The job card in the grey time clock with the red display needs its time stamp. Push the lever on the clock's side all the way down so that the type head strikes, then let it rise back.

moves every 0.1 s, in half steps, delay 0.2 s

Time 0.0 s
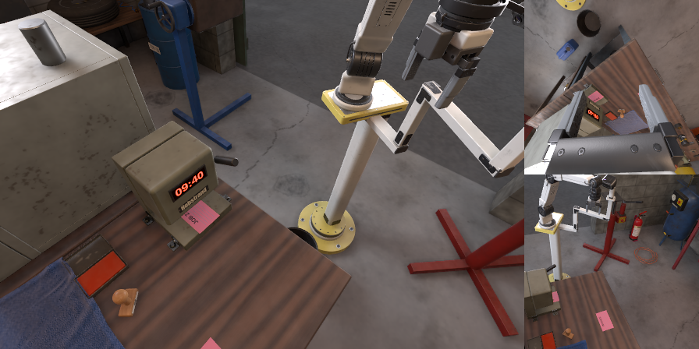C551 R567561341500600500531500405068

hold
R492504501498504500500
R477510506496510498500
R461516511492518497500
R445524516488526497500
R434530519484532497500
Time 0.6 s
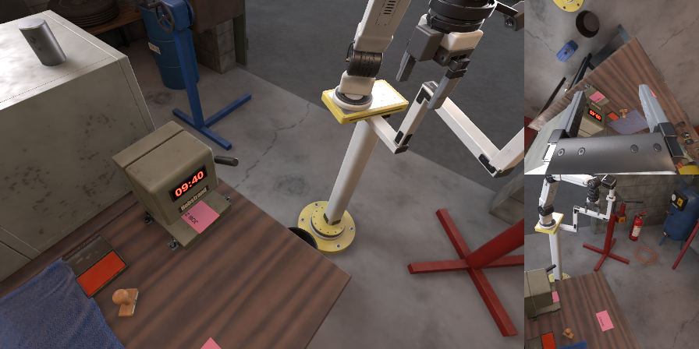C551 R561563342501600496522495403068

R428532520482536499460
R424534520482536499460
R422534522484536501460
R422536522484536501468
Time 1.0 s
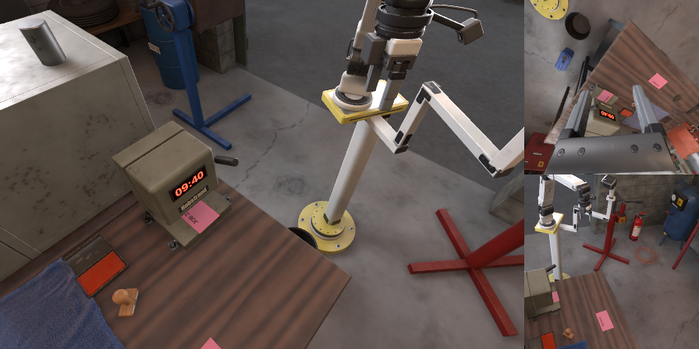C551 R546570346500599483497483401021

R424536522482536501500
R424538522482536503500
R424536522484536505500
R424538522484536505500
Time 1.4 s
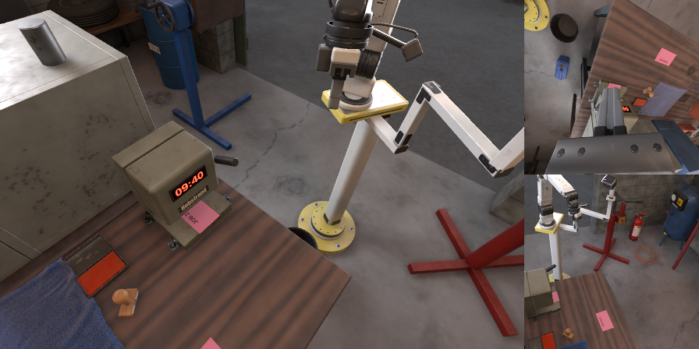C551 R532577350495596473475472407000

R424540522484534505500
R424542522483534507500
R424542520483532507500
R426544520483532507500
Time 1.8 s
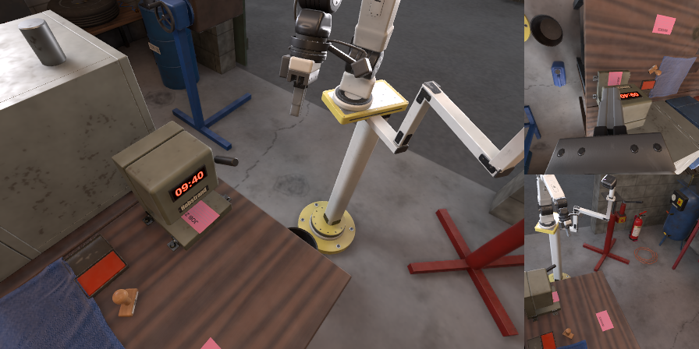C551 R516585355483592465454461420000

R426546518485532509500
R426548518485532509500
R429550517485530509500
R435550515487526509500
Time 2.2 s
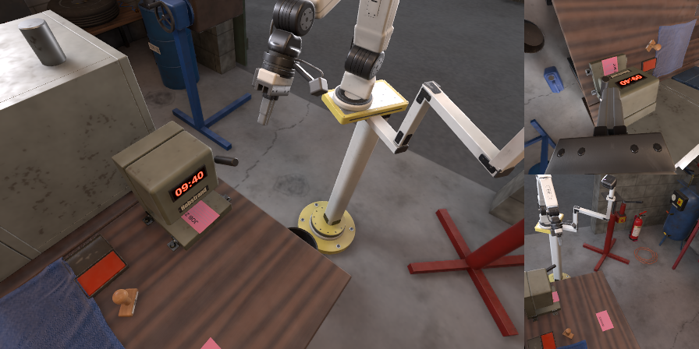C551 R500595359470586460440450437000

R441548511489524511500
R453540508489520509500
R466532503491514507500
R480522500496508504500
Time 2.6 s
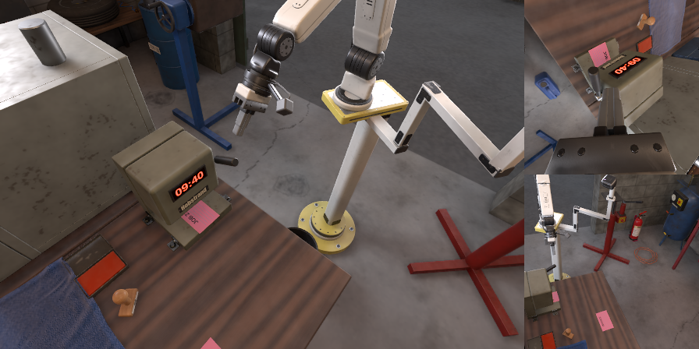C551 R488604361457580459434441453000

hold
hold
hold
R492518497
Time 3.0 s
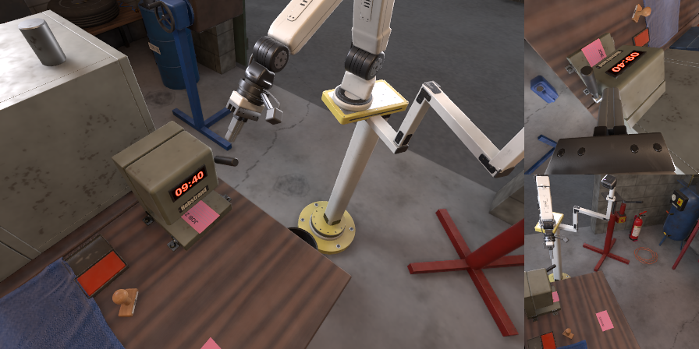C551 R486607362454579459434439457000

R485538493
R479556488500502500500
R477562486
R481562486
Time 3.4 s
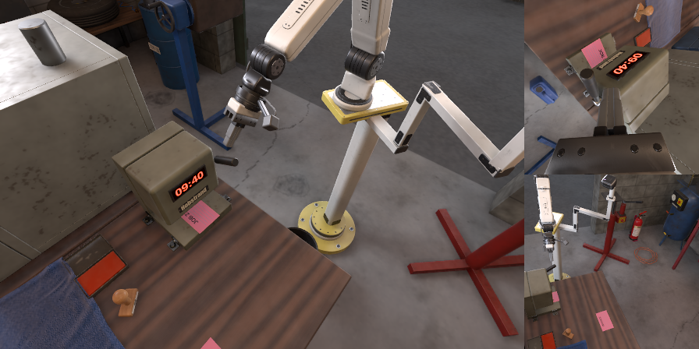C551 R482616360454579459433439457000

R489556487
R503550484500498500500
R516548481500494500500
R519554481500494500500
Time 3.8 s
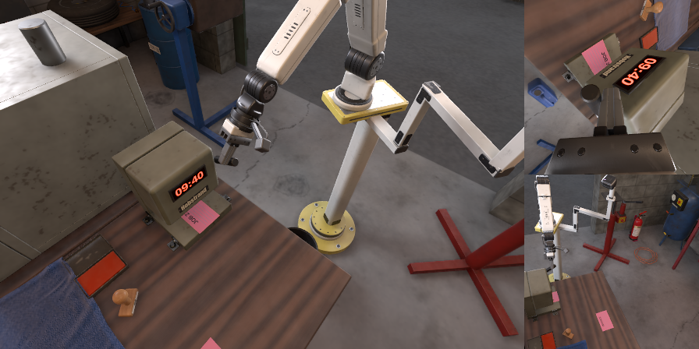C551 R481626357454579459433439457000

R517560483500496500500
R513560487500496500500
R509556493
R504548496
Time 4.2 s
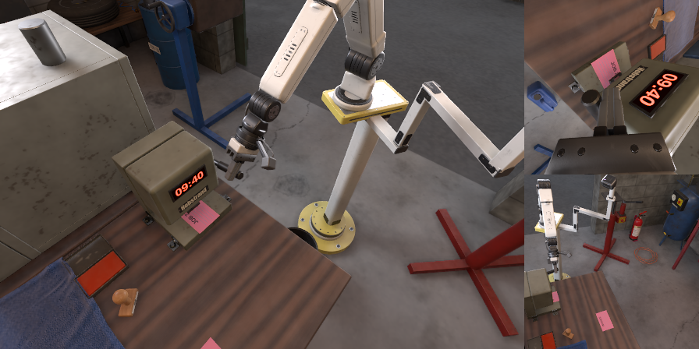C551 R484637354455579457435439455000

R502540498
R502530500
R502520500
R502516500
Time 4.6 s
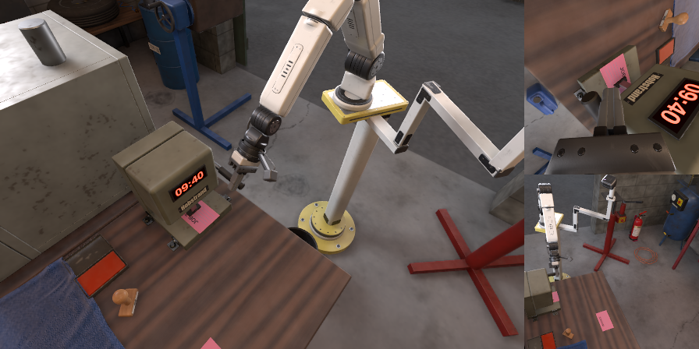C551 R484645353455578457436438455000

hold
R502516502502500498500
hold
hold
R502498502
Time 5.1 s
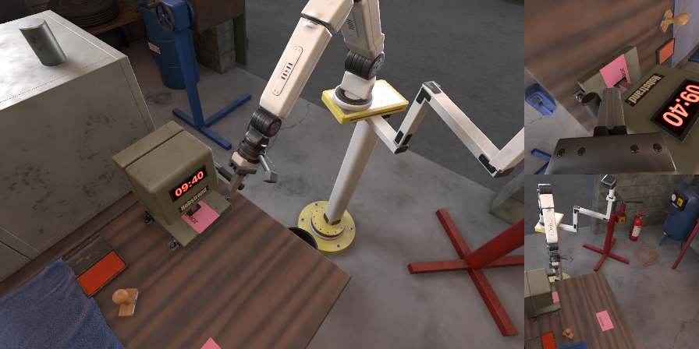C551 R484645353455578457436438454000

R502482502
R500458504
R497442508500502500500
R491434513500504500500
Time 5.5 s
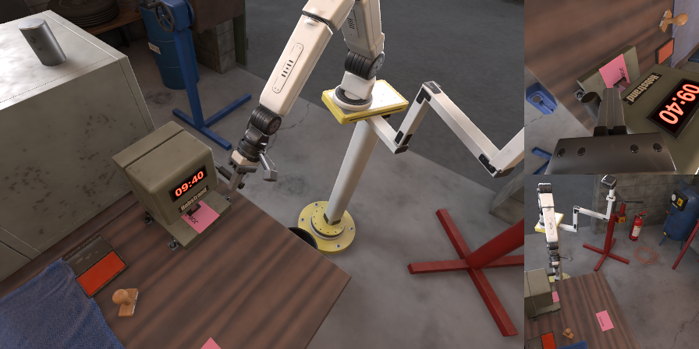C551 R484639353456579457436439454000

R485436517500506500500
R480442521500506500500
R481448519500506500500
R491446515
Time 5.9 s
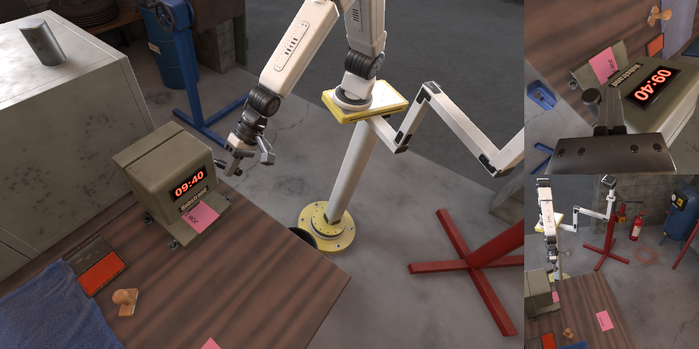C551 R482628356454579459434439456000

R503442512500500500540
R517430515500500500540
R525422520500500500540
R530422524500500500538
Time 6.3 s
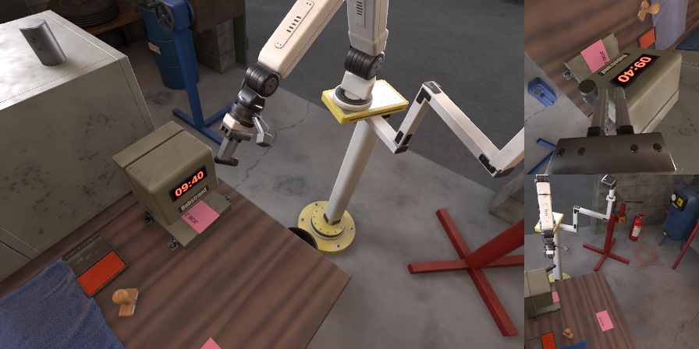C551 R482616360454579459433439457030

R530428526
R526442524
R521460520
R511480511
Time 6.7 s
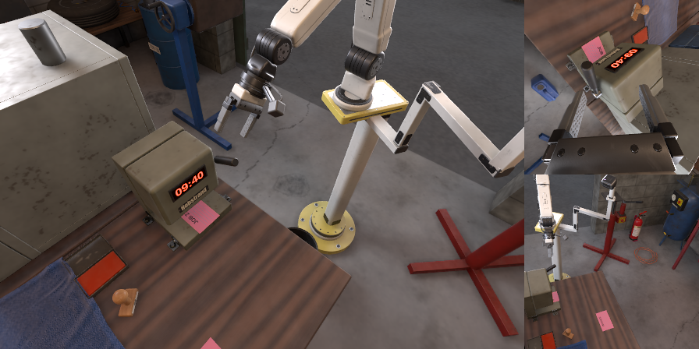C551 R488600365454579459433439457068

hold
hold
hold
hold
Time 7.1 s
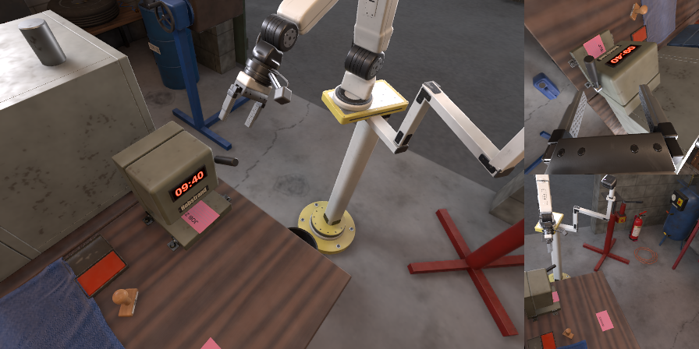C551 R489599366454579459433439457068

hold
hold
hold
hold
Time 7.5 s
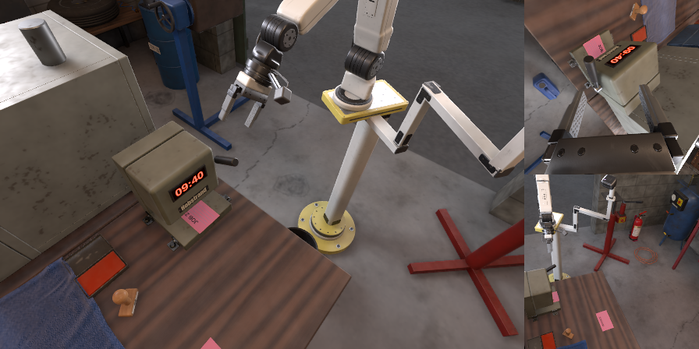C551 R489599366454579459433439457068

hold
hold
hold
hold
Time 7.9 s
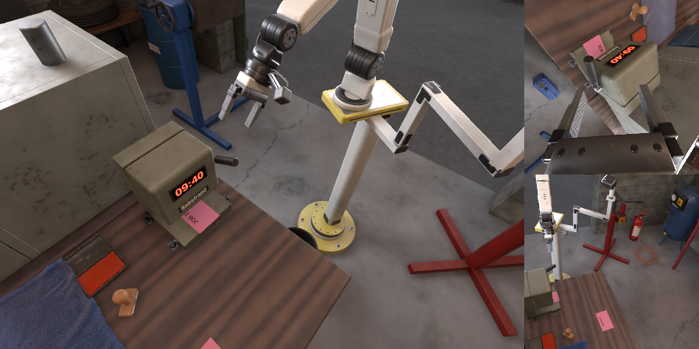C551 R489599366454579459433439457068

done
